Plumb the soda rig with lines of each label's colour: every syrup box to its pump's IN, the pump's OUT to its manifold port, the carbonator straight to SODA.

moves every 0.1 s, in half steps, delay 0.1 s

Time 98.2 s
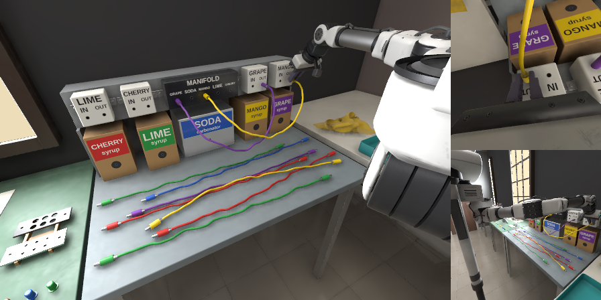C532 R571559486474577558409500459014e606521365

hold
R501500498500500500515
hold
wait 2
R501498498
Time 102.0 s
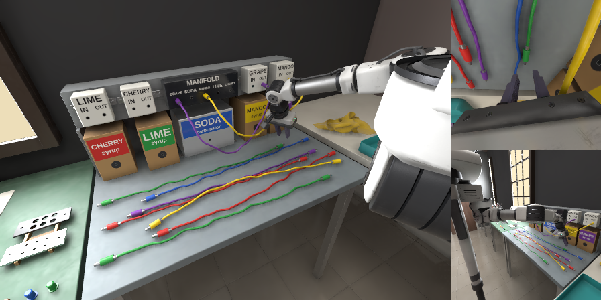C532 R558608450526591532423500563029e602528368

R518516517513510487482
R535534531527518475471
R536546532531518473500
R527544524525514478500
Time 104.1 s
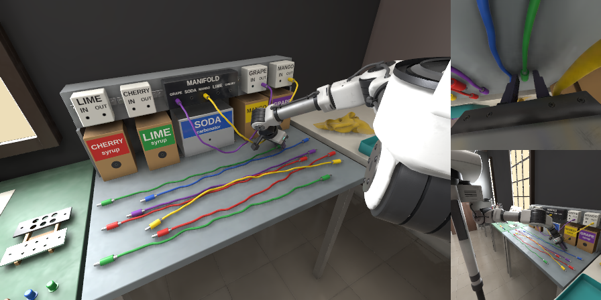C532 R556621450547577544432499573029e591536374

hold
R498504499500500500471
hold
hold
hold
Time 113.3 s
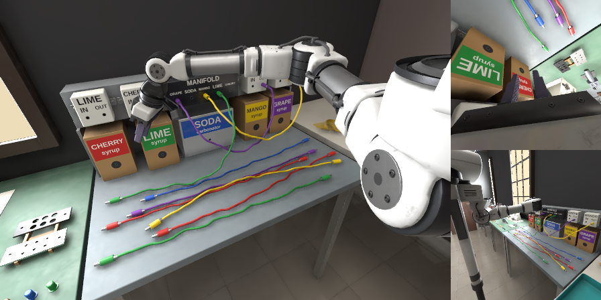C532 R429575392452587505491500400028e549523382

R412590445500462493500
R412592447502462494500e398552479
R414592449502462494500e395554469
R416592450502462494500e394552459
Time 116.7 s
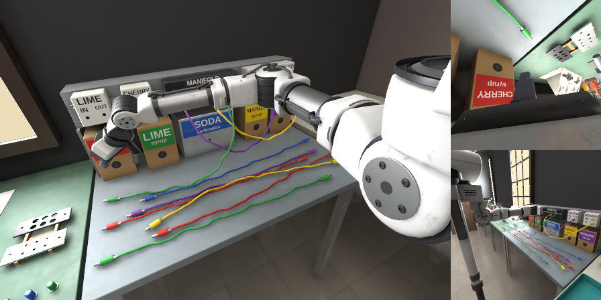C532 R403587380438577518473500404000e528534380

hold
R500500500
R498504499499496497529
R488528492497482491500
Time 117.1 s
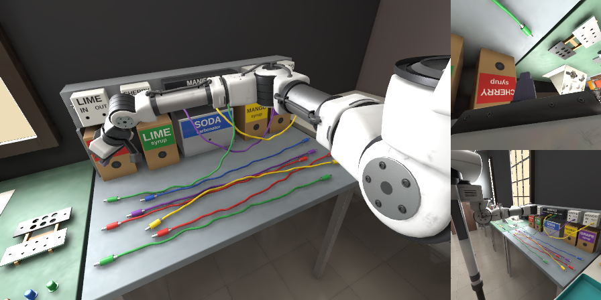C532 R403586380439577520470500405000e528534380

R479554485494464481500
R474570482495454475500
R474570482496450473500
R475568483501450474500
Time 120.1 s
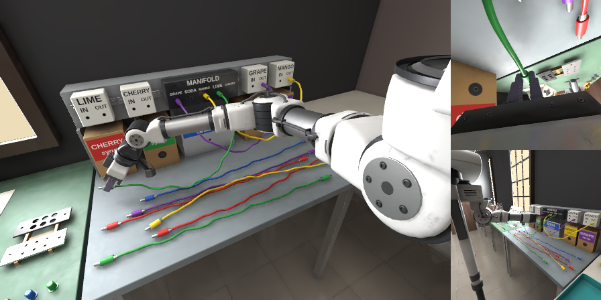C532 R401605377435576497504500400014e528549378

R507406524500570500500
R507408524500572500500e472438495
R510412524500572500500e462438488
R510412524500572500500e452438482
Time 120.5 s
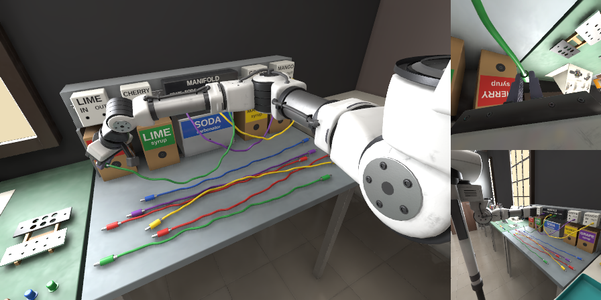C532 R403586381441576526459500409014e526536379

R512414525500570500500e448442477
R510416528500568500500e444446472
R506428538500560500500e445456470
R499448548500550500500
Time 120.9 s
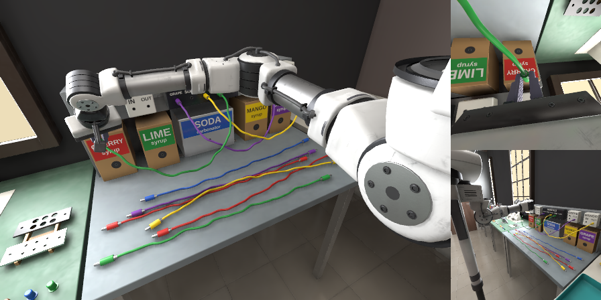C532 R405568386460577551421500438014e516525375

R490476554500530500500
R485496550
R489506534
R495504514
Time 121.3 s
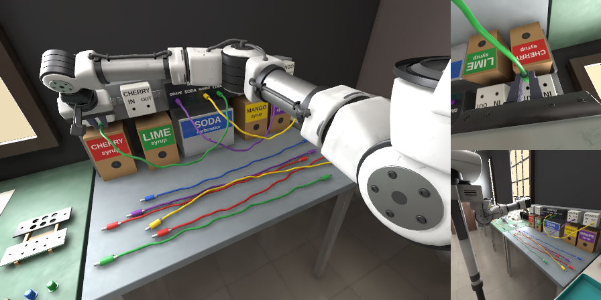C532 R403562396473577558409500459014e508522370

hold
hold
hold
hold
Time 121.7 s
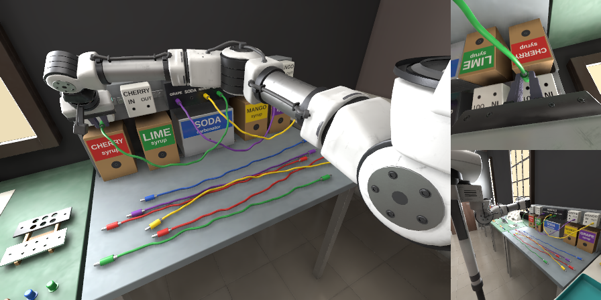C532 R403562398473577558409500458014e508522370

hold
hold
R500488514
R501478527
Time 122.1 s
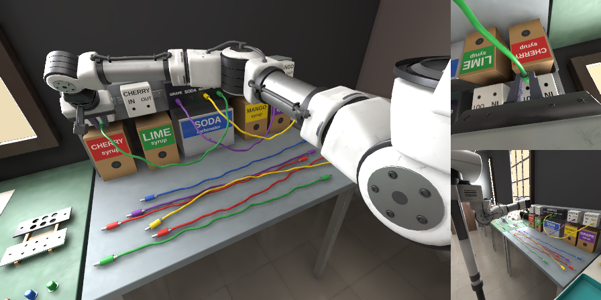C532 R403562398473577558409500458014e508522370

R497480532
R494494527e493494495
R489500524
R489500524
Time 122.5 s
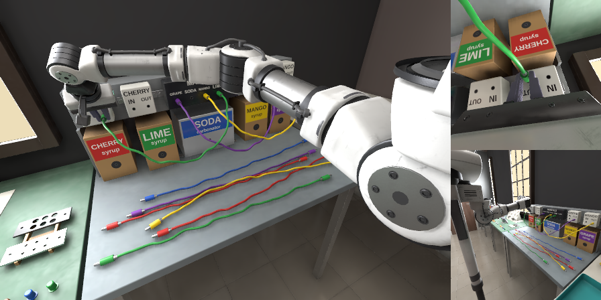C532 R402559404473577558409500458014e507521370

hold
R497500508
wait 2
R495502511
R491502520
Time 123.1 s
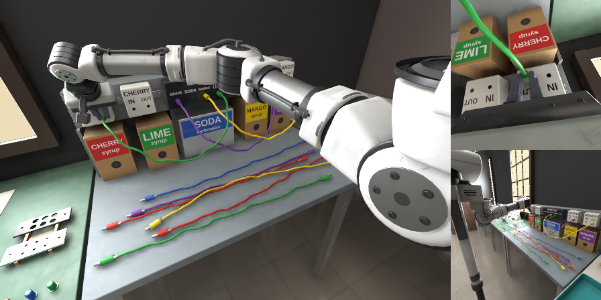C532 R401559406473577558409500458014e506521369

R488504525
R488506528
R489502524498500499500
R489500524496500499500
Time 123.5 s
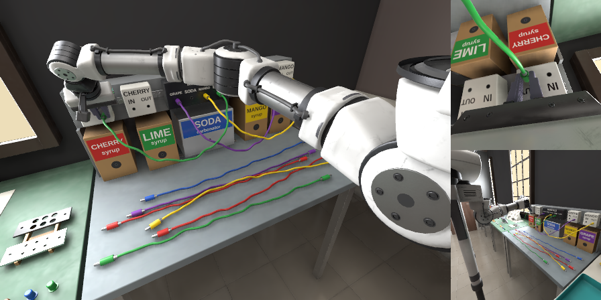C532 R400559407474578557409500458014e504522368

R489500524497500501500
hold
hold
hold
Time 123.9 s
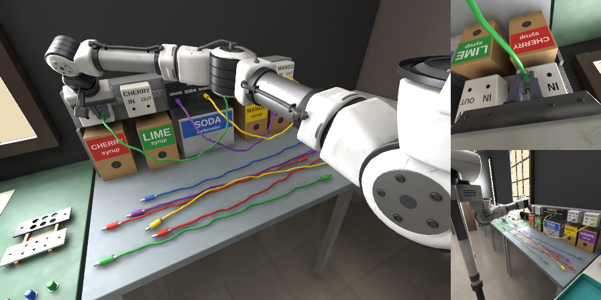C532 R400559408476582553409501458014e502522366

R495500511512500508500
R501500498515500510500
R502500497513500509500
hold
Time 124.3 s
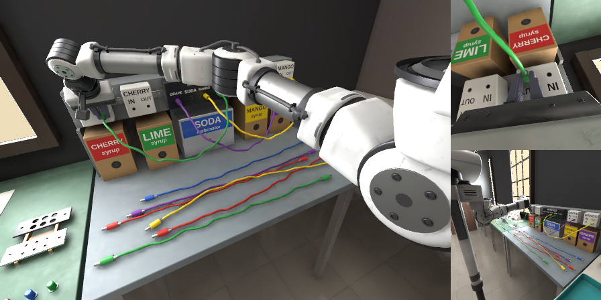C532 R400559408474578557409500458014e505522368

hold
R501500498500500500515
Re500494500
hold
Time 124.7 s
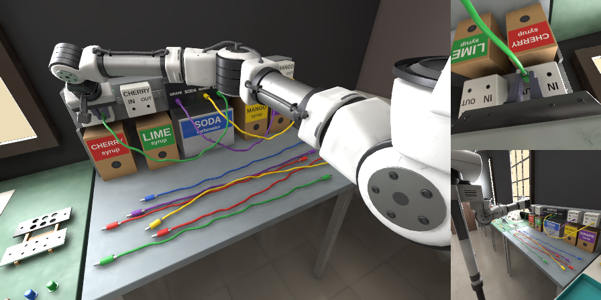C532 R400559408472576559409499458014e506522369

hold
hold
hold
hold
hold
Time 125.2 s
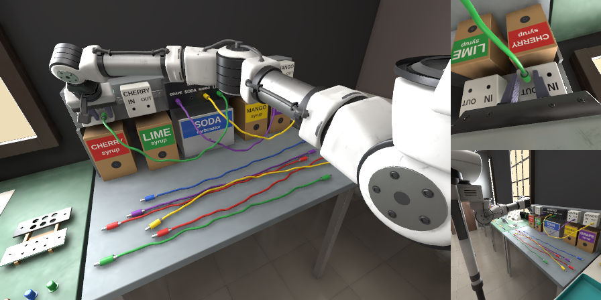C532 R400559407472576559409499458029e506522369

R510472478500498500500
R521452451498494499500
R533468423497480498500e549476521
R542512407495462494500e570496533
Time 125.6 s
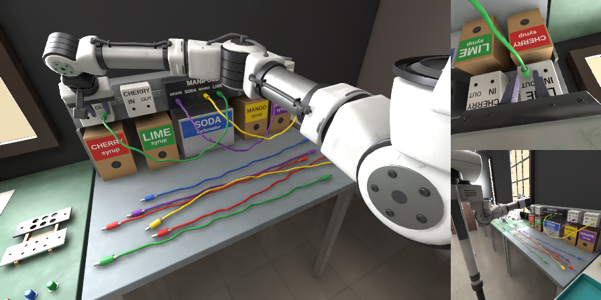C532 R403553401471577557411499455029e508519370

R548554397493448493500e579520540
R551574394491438492500e581536538
R549586403491432492500e583550535
R550592413491426489500e577558529
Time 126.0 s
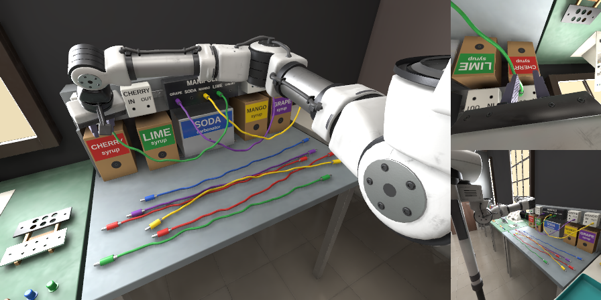C532 R412563380456580540433501426029e523521377

R550596427492424487500e570558521
R550596437493424485500
R553596447495424487500
R556592453496424488500e552556506
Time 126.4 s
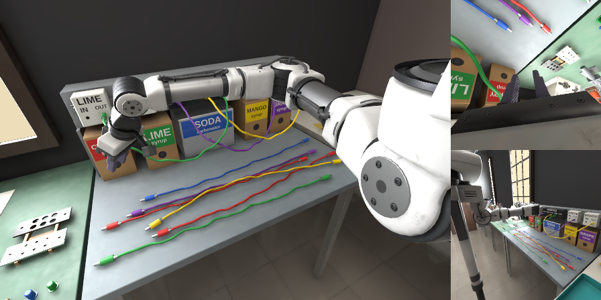C532 R422582366450586512478501402029e537533382

R561594460499426487500e547548503
R559590470502426487500e536540500
R545584502502432487500
R522568542502442489500
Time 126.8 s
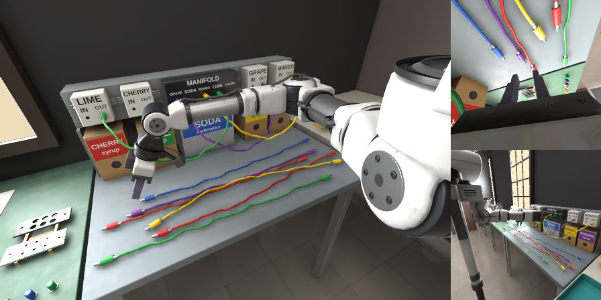C532 R434600359457590488529501404029e546543383

R492542579502464494500
R467516594e457510495
R469500566e463498497
R485498529
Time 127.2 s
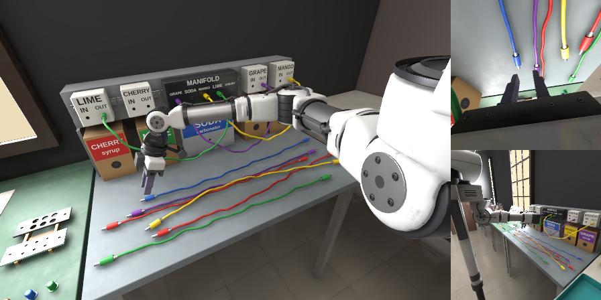C532 R432608374464591480549500413029e543548382

hold
hold
hold
hold
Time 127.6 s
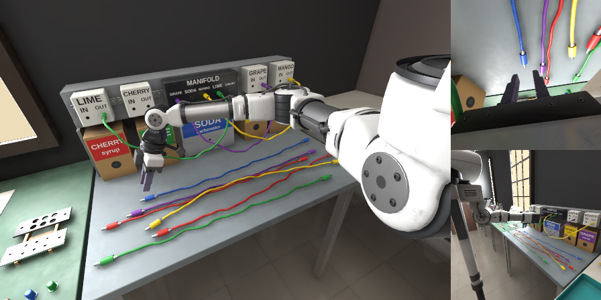C532 R431608376464591480549500413029e541548381

hold
hold
hold
hold
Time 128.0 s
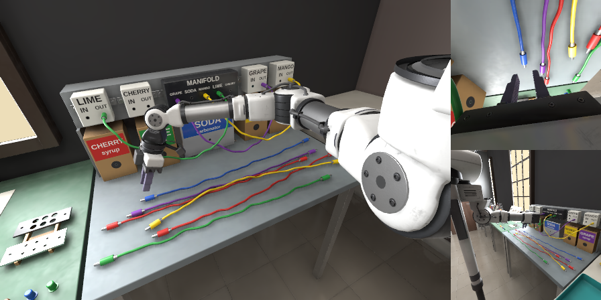C532 R431608376464591481548501413029e541548381

R502522501490508518500
R502542501481516535500
R503554502480518537500
R502548501487514530500e552572480
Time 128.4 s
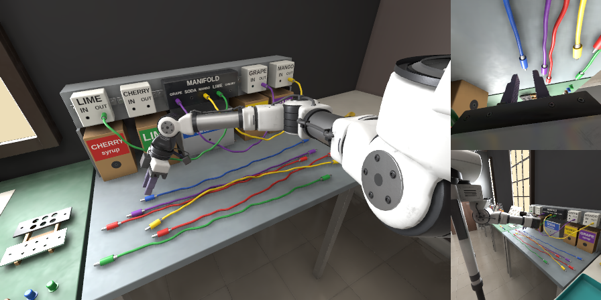C532 R431613376450583477542500409029e548556380

R500544500493508517500
R502536501497504508471
R500522500
hold
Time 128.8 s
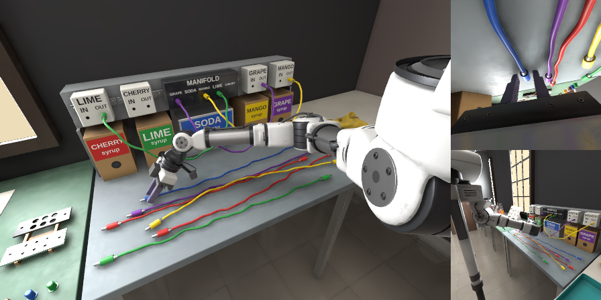C532 R431621376440576476538500407029e555567377

hold
hold
hold
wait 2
R505470489
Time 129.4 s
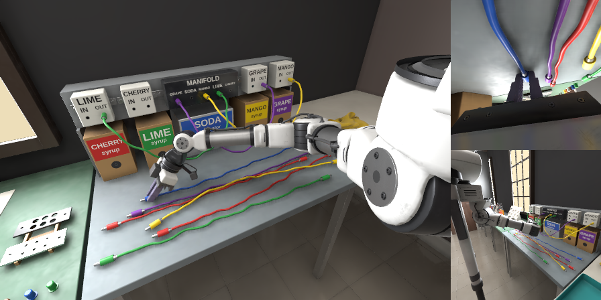C532 R431621376440576476537500407014e555567377

R514438473e518464512
R530436438501502498500e536462510
R549464407501504498500e552480502
R560476401500512500500e564490495
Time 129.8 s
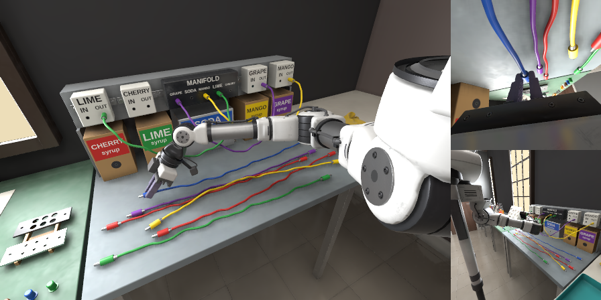C532 R434612371440577477537501407014e559562379

R569470421498522499500
R571442474498544499500
R572420525500562500500
R571404563500574500500
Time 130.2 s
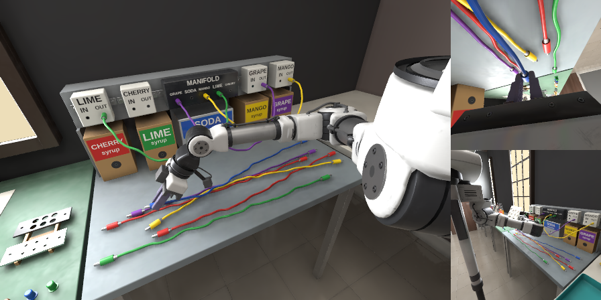C532 R447605356437577487521500402014e573560377

R569404573500576500500
R566406584500576500500
R564410594500576500500e524458500
R558416607500576500500e510448507
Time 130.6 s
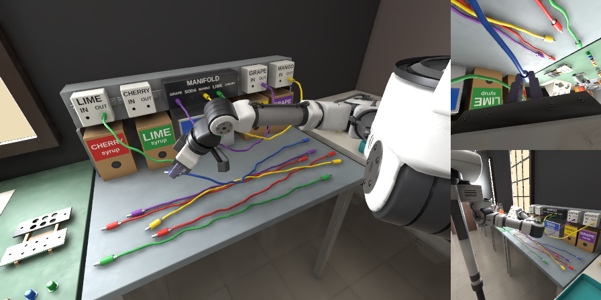C532 R461586369439577519471500404014e585555375

R552422615500574500500
R543428621500570500500
R535432626500566500500
R518444626501554498500e462454517
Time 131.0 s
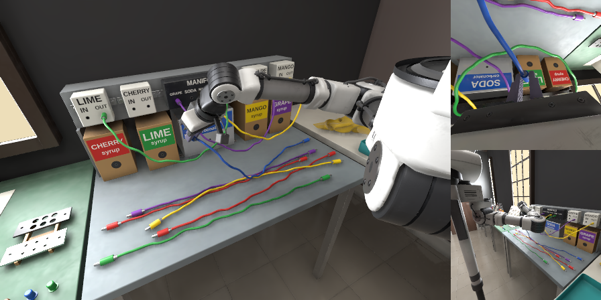C532 R472570391455577546428499431014e585545376

R500458624501540498500e457456517
R487476612503526499500e458472515
R480492600502516501500e460486512
R476504581
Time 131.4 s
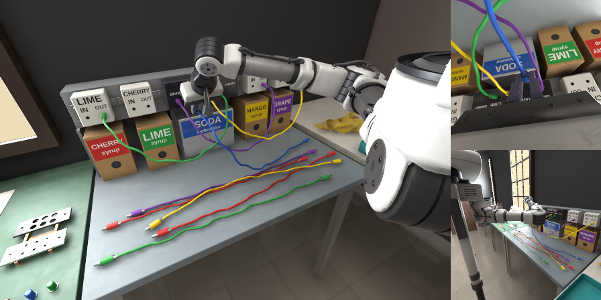C532 R474561416472577558410500456014e577537380

R479504563
R488510535
hold
R499502502
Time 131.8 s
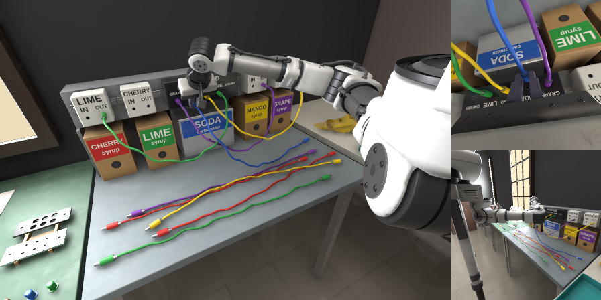C532 R470562429473576559409500458014e572538381

hold
hold
R500490514
R500480529
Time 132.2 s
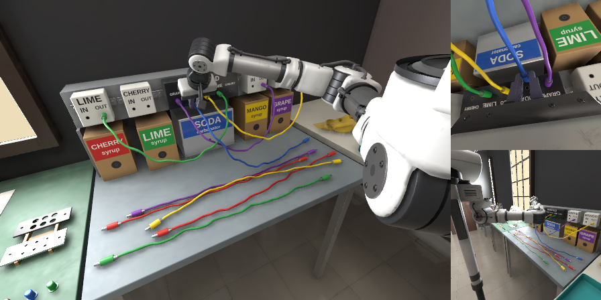C532 R470562429473576559409500458014e572538381

R496482534
R492492529
R489500524
R490500522
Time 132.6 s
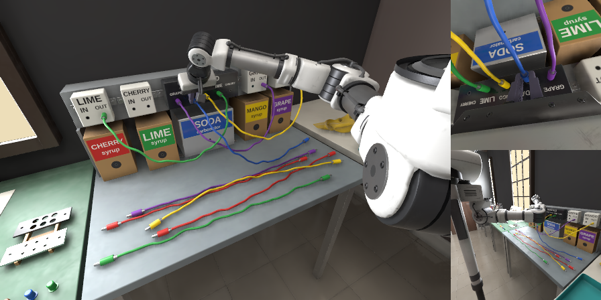C532 R469559435473576558409500458014e570537381

R493500514
hold
hold
hold
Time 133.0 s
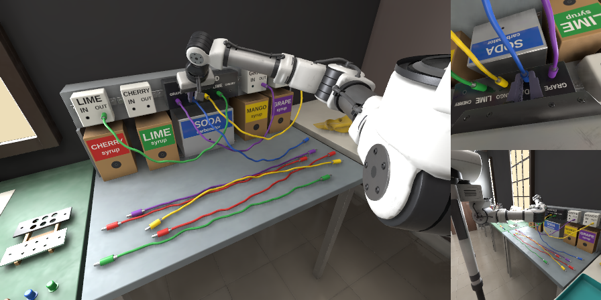C532 R468559438473577558409500458014e568536382

R493502510
R490504518e491492503
R488504525
R487506530500500500500
R489504524497500498500
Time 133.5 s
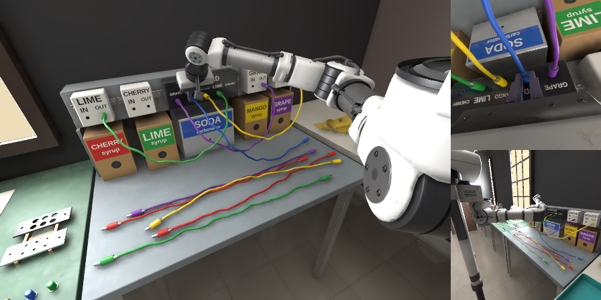C532 R468559439474577558409500458014e567535382

R489502524494500498500
R489500524
hold
hold
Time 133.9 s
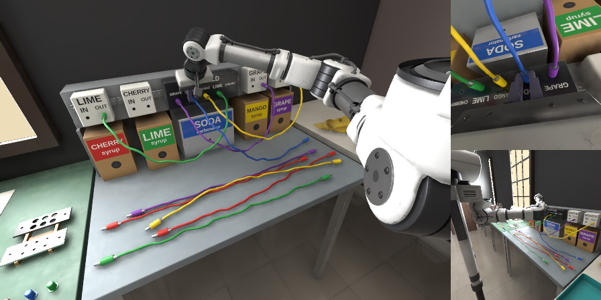C532 R468559439476581553409501458014e564534382

R495500511510500507500
R501500498514500507500
R501500496513500506500
hold
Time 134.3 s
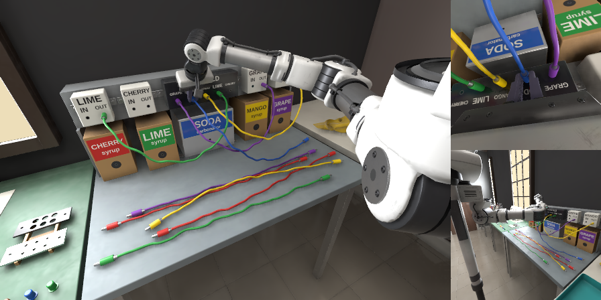C532 R468559439474578556409500458014e566535382

hold
R499500497502500501515
hold
hold
hold
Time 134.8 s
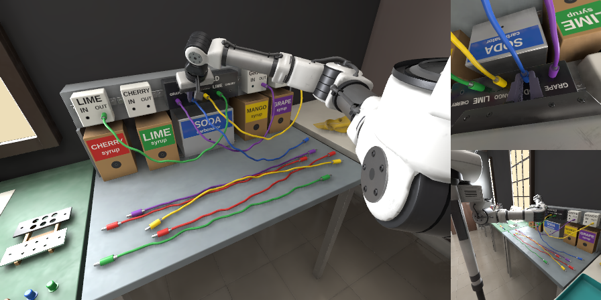C532 R468559439474577558409500458014e567536382

hold
hold
hold
hold
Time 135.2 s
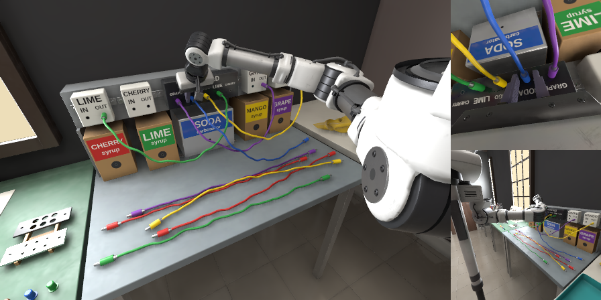C532 R468559438473577558409500458029e567536382

hold
R514472483500502500500
R533446467500508500500e522470496
R568446464498524499500e540466491
R599468476496540499500e547474488
